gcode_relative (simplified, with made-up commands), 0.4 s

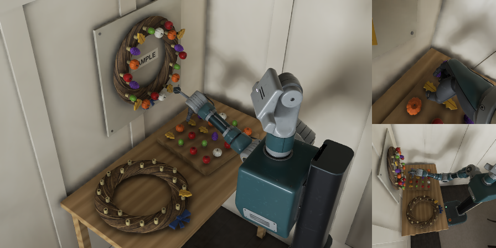R 622 -452 80, 35 -1 -94, 8 -100 4, 30, tips 15 16 124, 15 78 126, 6 43 74, -10 40 66, -21 39 59. Base. Camera -247 903 1317, 43 -65 -62, -83 -56 0

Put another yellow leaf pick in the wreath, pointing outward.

G91 G1 X0.9 Y2.0 Z-23.7 A0.0 B0.0 C0.0 S30.1
